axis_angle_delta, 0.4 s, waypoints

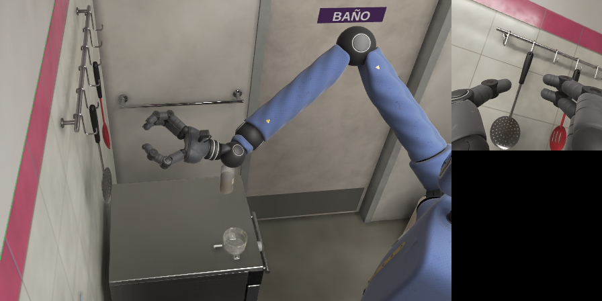R 840 313 582, 67 65 36, 60 -76 25, 55, tips 0 -40 165, 15 38 166, -15 38 166. Camera 118 1038 1473, 39 -62 -68, -81 -58 6

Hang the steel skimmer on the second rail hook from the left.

position: -0.2 -0.1 -0.2; rotation: 0.77 -0.62 0.15 0.1; gripper: 5.6; thumb: 0.0 -0.1 0.0; index: 0.0 0.0 0.0; middle: 0.0 0.1 0.0
